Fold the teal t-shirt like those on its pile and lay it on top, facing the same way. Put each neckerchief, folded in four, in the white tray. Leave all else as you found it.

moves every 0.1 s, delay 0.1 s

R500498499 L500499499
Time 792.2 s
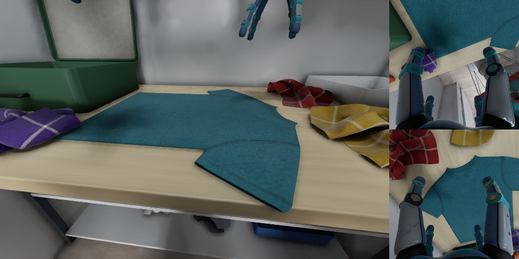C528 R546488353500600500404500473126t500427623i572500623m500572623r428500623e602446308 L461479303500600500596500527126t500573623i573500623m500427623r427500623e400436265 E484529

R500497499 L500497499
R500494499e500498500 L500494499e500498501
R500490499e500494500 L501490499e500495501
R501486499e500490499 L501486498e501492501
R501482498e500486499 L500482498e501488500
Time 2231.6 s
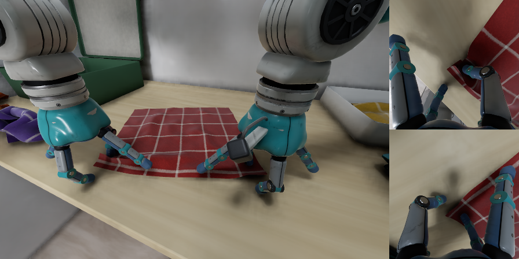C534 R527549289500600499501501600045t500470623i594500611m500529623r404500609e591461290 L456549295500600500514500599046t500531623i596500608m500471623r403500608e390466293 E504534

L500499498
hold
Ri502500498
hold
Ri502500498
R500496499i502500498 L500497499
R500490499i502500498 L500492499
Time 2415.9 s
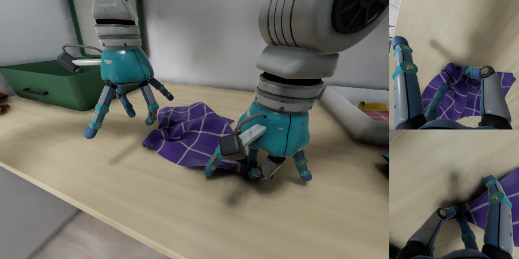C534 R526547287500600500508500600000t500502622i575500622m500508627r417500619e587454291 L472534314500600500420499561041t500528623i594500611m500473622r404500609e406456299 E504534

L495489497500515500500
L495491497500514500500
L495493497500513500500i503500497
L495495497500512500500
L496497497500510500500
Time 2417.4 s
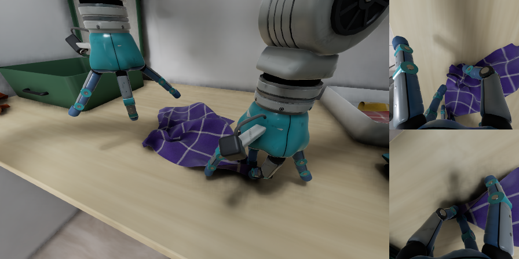C534 R526548288500600500508500600000t500502622i575500622m500508627r417500619e587454291 L470530315499600505463495593046t500530623i594500610m500470623r404500608e403453298 E504534

L505507504505516501500
L504508504505516501500
L503509504505515501500
L503510503504515501500
L503511503504514501500
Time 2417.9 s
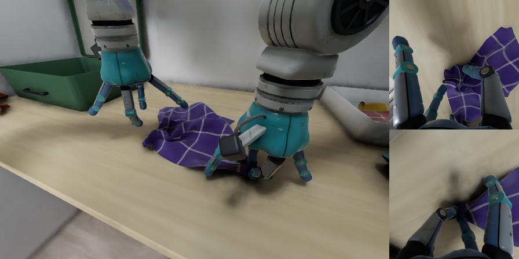C534 R526548287500600500508500600000t500502622i575500622m500508627r417500619e587454291 L472535318500599514492486599046t500530623i594500610m500470623r404500608e405455299 E504534

L503512503503511501500
L503514503502508501500e507505503
L502516503501506501500
L501516501500504500500
L500515500500503500500
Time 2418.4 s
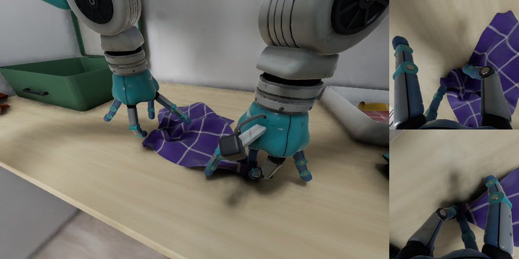C534 R526548287500600500508500600000t500502622i575500622m500508627r417500619e587454291 L474543320501599517509483598046t500530623i594500610m500470623r404500608e408459300 E504534

L500511499
L500507499
L500503499
hold
hold
L498500499
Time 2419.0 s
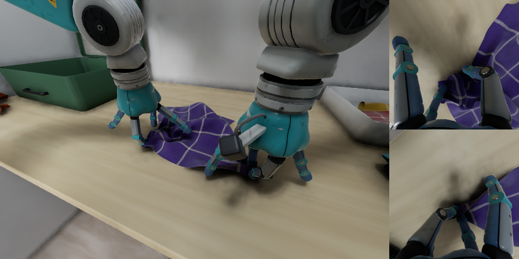C534 R526548288500600500508500600000t500502622i575500622m500508627r417500619e587454291 L474548320501599517511483598045t500530623i594500610m500471623r404500608e409463301 E504534

L496499497
L493499496m500499501
L491499495m500498501
L490499493
L489499492
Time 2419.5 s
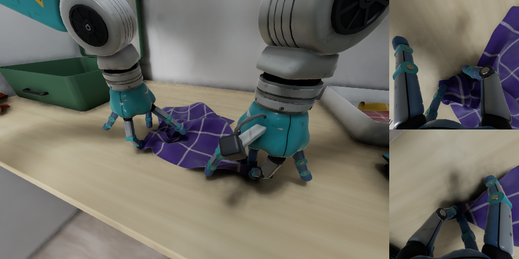C534 R526548287500600500508500600000t500502622i575500622m500508627r417500619e587454291 L471548318501599517511483598044t500530623i594500610m500472623r404500608e406463300 E504534

L488499492m500497501
L488499493
L489500494
L489500493m500497501
L488500493
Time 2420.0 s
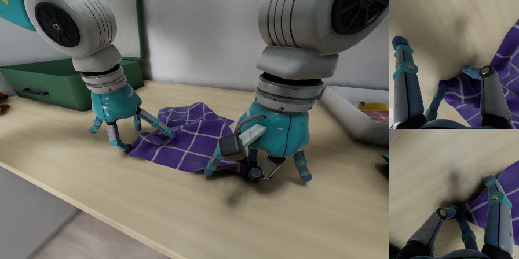C534 R526548287500600500508500600000t500502622i575500622m500508627r417500619e587454291 L464548315501598517511483598045t500530623i594500610m500471623r404500608e400462298 E504534

L488500493m500496501
L489500493
L491500494
L492500495
L494500496
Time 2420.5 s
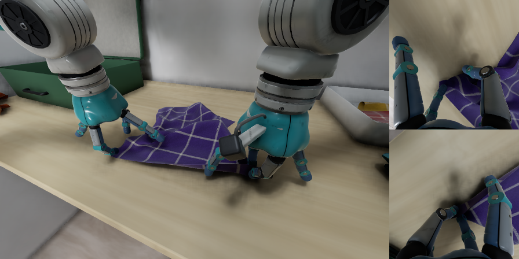C534 R526548288500600500508500600000t500502622i575500622m500508627r417500619e587454291 L459548312501599517511483598045t500530623i594500610m500471623r404500608e395461295 E504534

Lm500495501
hold
hold
L500500499500502500500t500496500i502500498m500500501
L501499499500505500500t500496499m500504499r501500501e504498501
L502499499499508500500t500488495i500500499m500517494r504500503
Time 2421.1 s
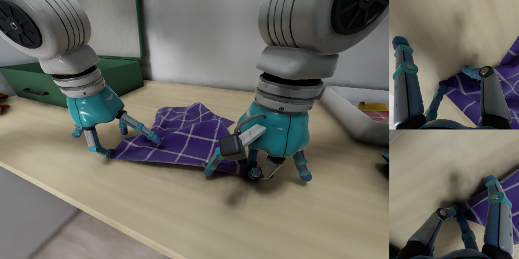C534 R526548288500600500508500600000t500502622i575500622m500508627r417500619e587454291 L458548311502599517513483598042t500528623i594500611m500472623r404500608e393461294 E504534

L504499499498511500500t500497499i503500498m500503499r500500501
L503500498498513501500t500492497i501500499m500511496r502500502
L503499498498514501500t500505503i503500497m500493504r498500498
L503499499497513501500i503500497m500494503
L503500499496512501500
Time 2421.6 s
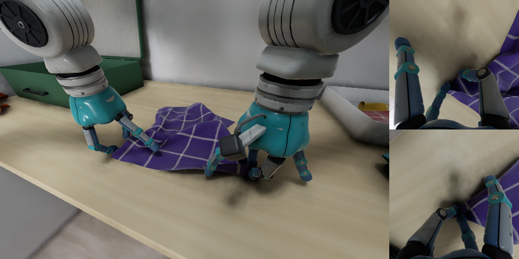C534 R526548287500600500508500600000t500502622i575500622m500508627r417500619e587454291 L459548310504599512535487593029t500522622i592500612m500479621r405500610e394460295 E504534

L502501499493510502500i506500495
L502501499492507504500
L501502499493504503500i503500497m500498501
L501502499495503502500i502500498m500497501
hold
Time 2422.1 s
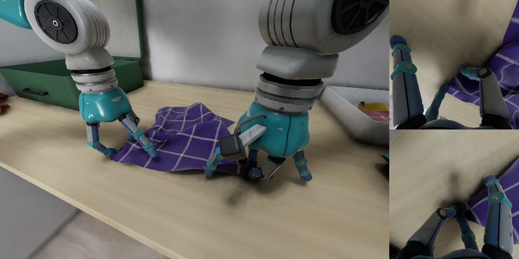C534 R526548288500600500508500600000t500502622i575500622m500508627r417500619e587454291 L460550310500600500548500588036t500526623i595500610m500476622r404500608e398460297 E504534

Lm500497501
Lm500497501
Lm500496501
Lt500496500i502500498m500502501
Lt500495500m500504500
hold
Lt500495500m500504500
Lt500495500m500504500
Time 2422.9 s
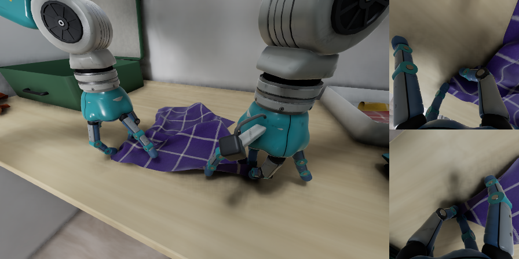C534 R526548287500600500508500600000t500502622i575500622m500508627r417500619e587454291 L461550310500600499549501587029t500521623i594500610m500478623r404500608e399460297 E504534

Lt500495500i502500498m500504500
Lt500495500m500504500
Lt500495500m500504500
Lt500495500m500504501
Lt500495500m500504501
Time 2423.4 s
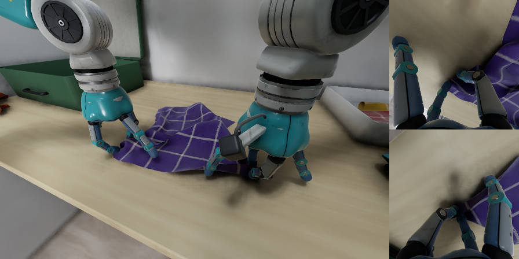C534 R526548287500600500508500600000t500502622i575500622m500508627r417500619e587454291 L461550310500600499549501587017t500515623i594500610m500484623r404500608e399460297 E504534

Lt500495500m500504500
Lt500495500m500504500
Lt500495500m500504500
Lt500495500m500504500
Lt500495500m500504501
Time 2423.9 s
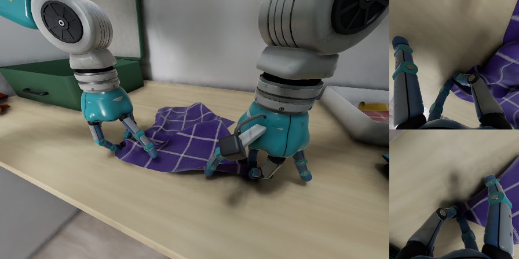C534 R526548287500600500508500600000t500502622i575500622m500508627r417500619e587454291 L461550310500600499549501587003t500507623i594500610m500490623r404500608e399460297 E504534

Lt500495500m500504501
Lt500494500m500501500
Lt500492496i502500498m500509495
Lt500481487i499500500m500525483r501500502
Lt500473477i497500502m500537468r503500503
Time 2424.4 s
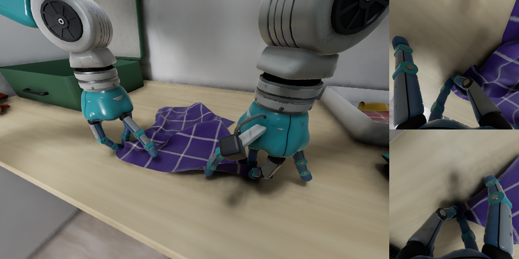C534 R526548288500600500508500600000t500502622i575500622m500508627r417500619e587454291 L461549310500600499549501587000t500503625i594500611m500491624r404500608e399460297 E504534

Lt500471474i495500504m500539463r505500504
Lt500472476i496500503m500538464r505500504
Lt500474478i497500502r505500504
Lr505500504
Lr506500504
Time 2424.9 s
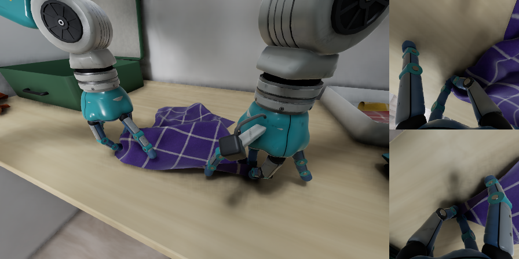C534 R526548288500600500508500600000t500502622i575500622m500508627r417500619e587454291 L461549310500600499549501587000t500500622i585500617m500493623r409500613e399460297 E504534

Li501500499r506500504
Lr506500504
Lr506500503
Li503500498r506500503
hold
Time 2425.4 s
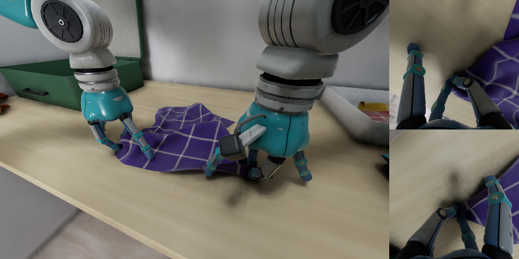C534 R526548288500600500508500600000t500502622i575500622m500508627r417500619e587454291 L461549310500600499549501587000t500500622i581500620m500493623r418500619e399460297 E504534

Lr505500502
hold
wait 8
R500497500 L499499499
R500494501 L499496499
R500491501500499500500 L499491500501499500500e500492499
